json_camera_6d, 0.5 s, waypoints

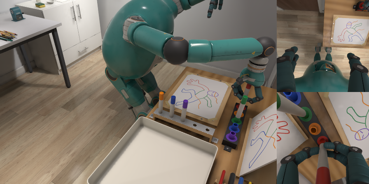R 435 30 870, 2 79 61, -52 -51 68, 8, tips 0 -15 129, 12 10 131, -12 10 131. L 357 -387 997, 1 80 60, -51 52 -68, 126, tips 0 75 145, 12 -74 147, -12 -74 147. Base. Camera 1424, -1 -80 -60
{"right": {"position": [0.435, 0.030, 0.870], "rotation": [-0.853, 0.329, -0.406, -0.522, -0.514, 0.681], "gripper": 0.008, "thumb": [0.000, -0.015, 0.129], "index": [0.012, 0.010, 0.131], "middle": [-0.012, 0.010, 0.131]}, "left": {"position": [0.357, -0.387, 0.997], "rotation": [0.860, 0.298, -0.415, -0.511, 0.523, -0.682], "gripper": 0.126, "thumb": [0.000, 0.075, 0.145], "index": [0.012, -0.074, 0.147], "middle": [-0.012, -0.074, 0.147]}, "base": [0.000, 0.000, 0.000]}

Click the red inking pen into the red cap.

{"right": {"position": [0.435, 0.037, 0.875], "rotation": [-0.852, 0.329, -0.406, -0.523, -0.514, 0.680], "gripper": 0.016, "thumb": [0.000, -0.020, 0.130], "index": [0.012, 0.015, 0.131], "middle": [-0.012, 0.016, 0.132]}, "left": {"position": [0.357, -0.386, 0.997], "rotation": [0.860, 0.299, -0.415, -0.511, 0.523, -0.683], "gripper": 0.126, "thumb": [0.000, 0.075, 0.145], "index": [0.012, -0.074, 0.147], "middle": [-0.012, -0.074, 0.147]}, "base": [0.000, 0.000, 0.000]}
